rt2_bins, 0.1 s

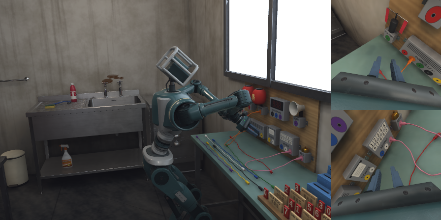R 517 -140 149, 69 -41 -60, -67 -67 -31, 27. L 517 225 149, 62 44 -65, 57 -82 -1, 27. Base. Camera -369 -1788 717, 19 96 -22, 98 -20 -4

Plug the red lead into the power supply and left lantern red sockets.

0 128 128 128 128 128 128 192 128 128 128 128 128 128 193 128 132 128
